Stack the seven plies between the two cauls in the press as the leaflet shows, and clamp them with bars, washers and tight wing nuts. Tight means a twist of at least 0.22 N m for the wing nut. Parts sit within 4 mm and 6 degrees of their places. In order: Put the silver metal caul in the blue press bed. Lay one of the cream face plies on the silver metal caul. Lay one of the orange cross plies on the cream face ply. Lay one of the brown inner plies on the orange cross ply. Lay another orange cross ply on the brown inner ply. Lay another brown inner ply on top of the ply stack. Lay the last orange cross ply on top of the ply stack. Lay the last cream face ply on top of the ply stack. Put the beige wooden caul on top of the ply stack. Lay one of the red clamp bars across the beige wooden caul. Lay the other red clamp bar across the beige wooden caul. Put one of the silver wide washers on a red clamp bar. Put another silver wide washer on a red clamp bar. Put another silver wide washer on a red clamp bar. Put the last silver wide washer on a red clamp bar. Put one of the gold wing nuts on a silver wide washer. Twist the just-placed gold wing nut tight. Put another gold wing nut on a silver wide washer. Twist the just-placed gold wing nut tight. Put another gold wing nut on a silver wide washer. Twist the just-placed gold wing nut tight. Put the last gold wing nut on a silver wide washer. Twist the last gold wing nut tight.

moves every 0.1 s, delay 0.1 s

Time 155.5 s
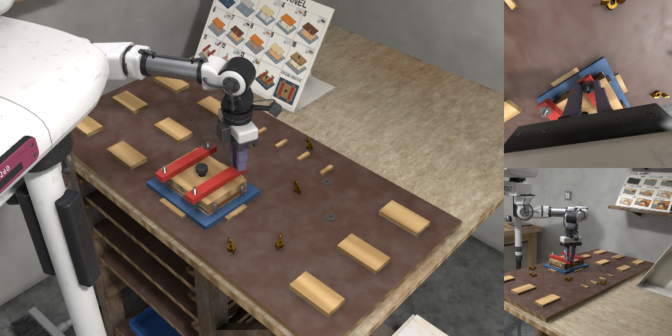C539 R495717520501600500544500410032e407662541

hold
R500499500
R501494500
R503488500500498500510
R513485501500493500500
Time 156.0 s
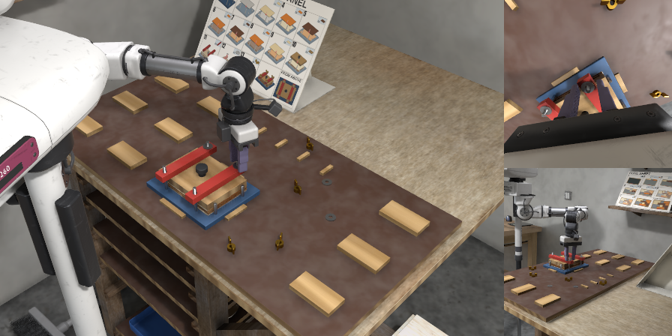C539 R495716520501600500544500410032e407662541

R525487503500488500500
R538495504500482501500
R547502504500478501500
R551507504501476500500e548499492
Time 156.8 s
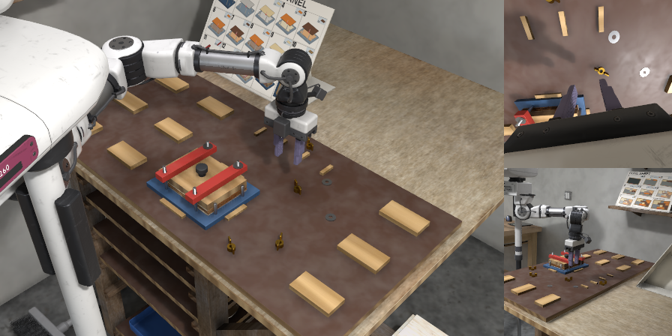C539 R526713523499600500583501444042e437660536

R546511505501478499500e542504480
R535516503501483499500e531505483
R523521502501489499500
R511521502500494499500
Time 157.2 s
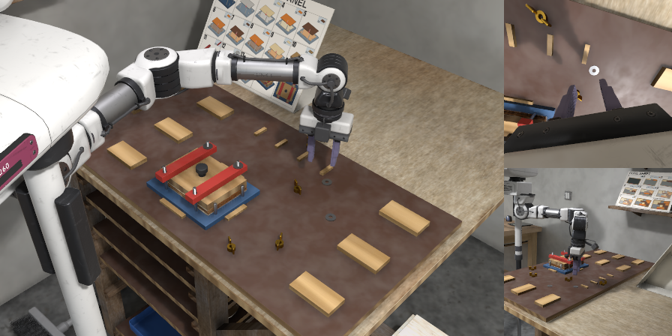C539 R546719525500600500596500473042e457663526

R504517501
R501510501
hold
R500500500
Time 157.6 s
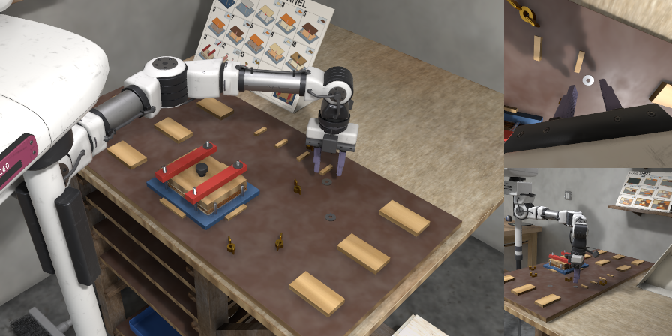C539 R548725525500600500597500476042e457666526

hold
R500501500500500500492
R500505500
R500509499
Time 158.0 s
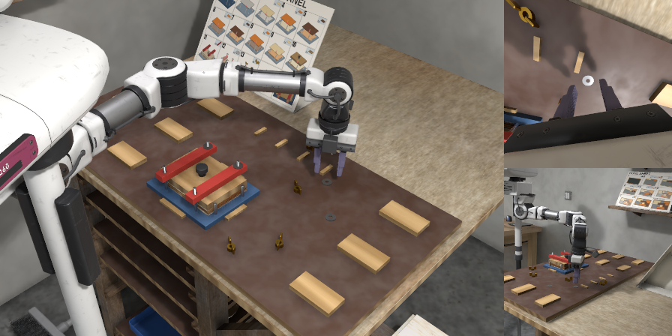C539 R548725525500600500597500476042e457666526

R499513499
R500515499
R500514499
R500511499
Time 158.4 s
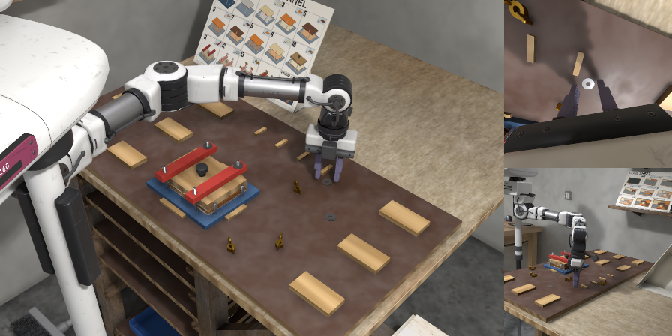C539 R548731525500600500597500476034e457669526

hold
R500502500
hold
R500502500500500501485
hold
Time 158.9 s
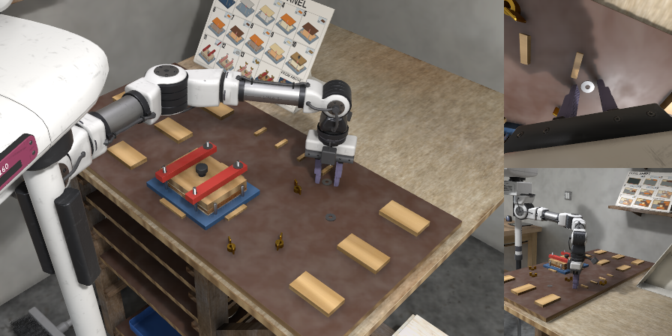C539 R548733525501600500597499476034e457670526

hold
R500502500500500500500
hold
hold
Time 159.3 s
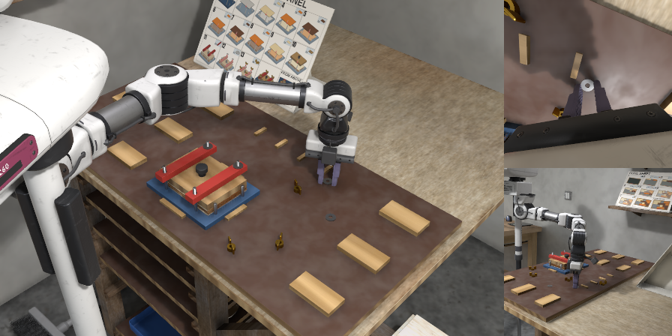C539 R548733525501600500597499476022e458670526

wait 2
R499494500e500493500
R499484501
R500467501
R499455500
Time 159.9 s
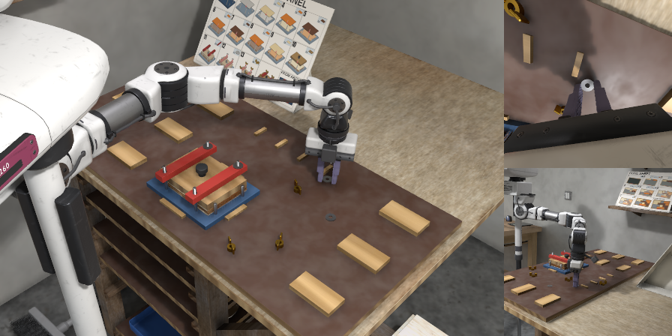C539 R548730525500600500597500476022e457668526

R496448498e498471501
R490448497
R477455492
R464465487
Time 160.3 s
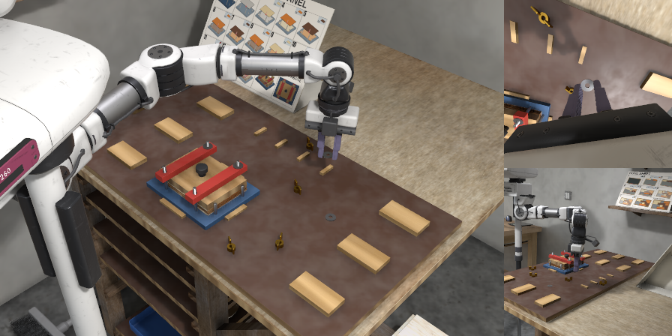C539 R546710524500600500597500476022e455658527

R454481484
R450492482e456495519
R448499480e455498517
R447500480e456500514
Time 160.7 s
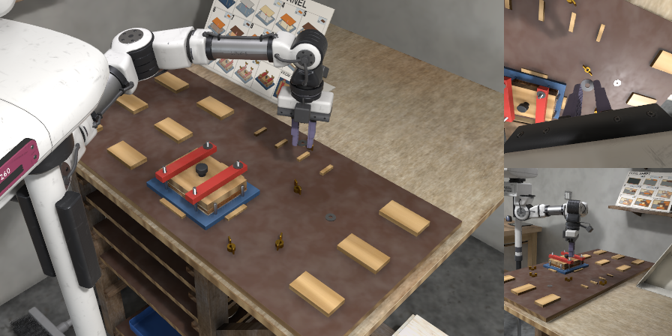C539 R526700517501600501597499476022e435652536

R447501480e457502511
R448500480e456501509
R447501480e458501506
R447501480e458502504
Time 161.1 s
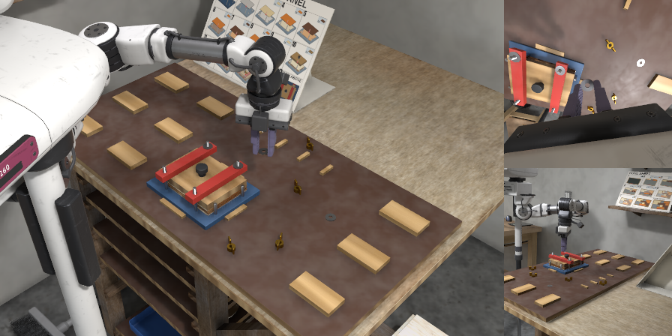C539 R506700510501600501597500476022e421653539

R447500480e457502502
R448500481e457502500
R452501482e461502498
R459504484
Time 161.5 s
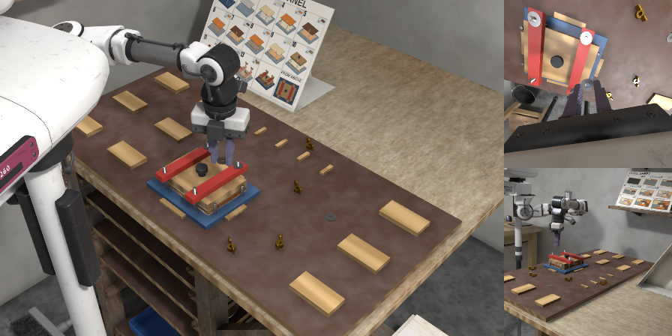C539 R484700501500600501597500476022e403653540

R474509489
R488513495
R497510499
hold
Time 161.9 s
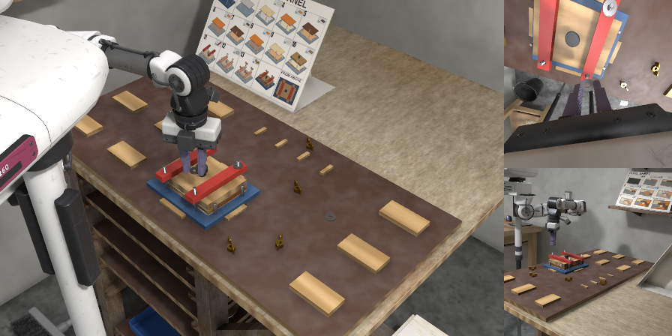C539 R472704497500600500597500476022e393656539

R500500500
hold
R500501500
R500506499
R499512498500500499500
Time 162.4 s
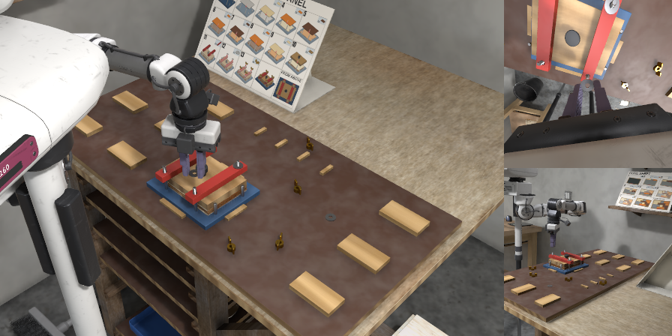C539 R472704497500600500597500476022e393656539

R498517497
R498518497501500499500
R499515498501500499500
R500510500
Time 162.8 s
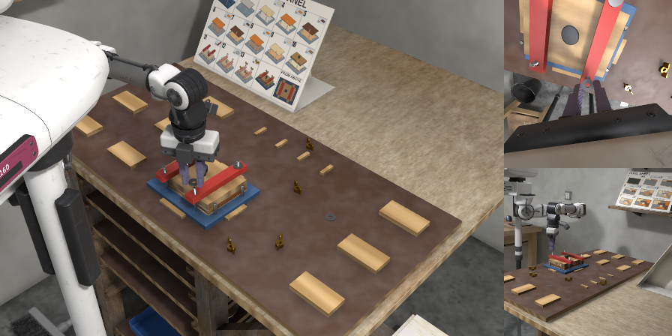C539 R471710496501600501597499476022e392659539

R500507500
R500507500
R500509500
R500510500
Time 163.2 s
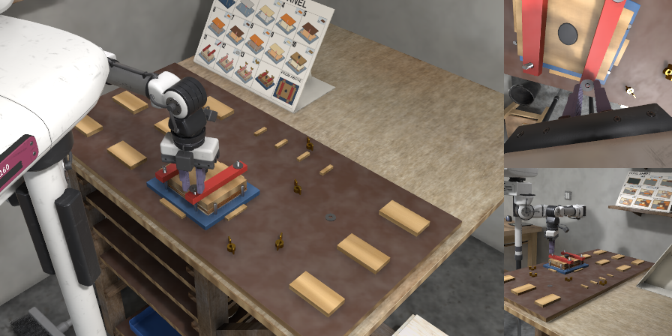C539 R471714496502600501597499476022e392661539

hold
R500502500
hold
hold
R500500500500500500510
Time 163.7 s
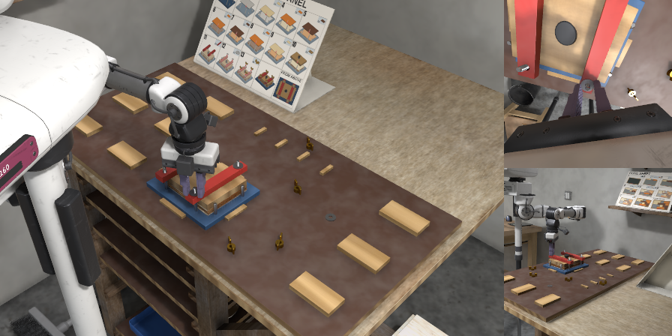C539 R471717496501600501597499476022e392663539

hold
hold
hold
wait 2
R500495500
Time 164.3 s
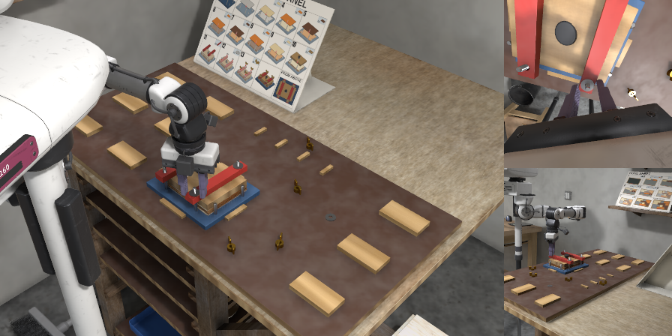C539 R471717496501600501597499476032e392663539

R501487500
R508483500500500500510e509489501
R521485500e522488503
R536492500e539490503
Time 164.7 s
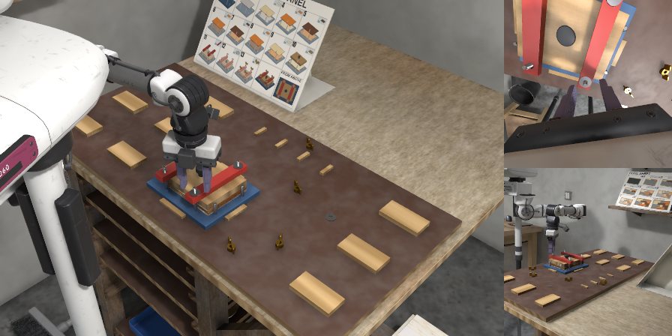C539 R474712496502600501597499476042e393660539

R549500499
R556505499
R559507499500500500500
R559507499e555502493
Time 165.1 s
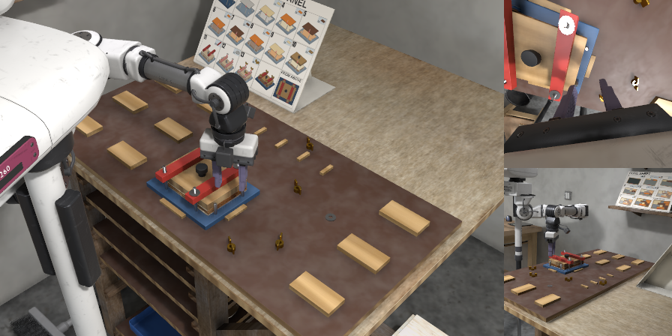C539 R498712496501600501597499476042e419659540

R559507499500500500500e554500489
R559507499500500500500e552500486
R559506499
R559506500
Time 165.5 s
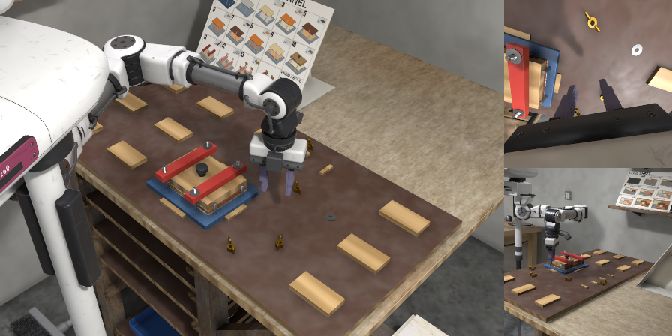C539 R519714495500600500597500477042e436659536

R559507500500500500500
R553510500e543504477
R542515499e532506480
R526519500e520509487
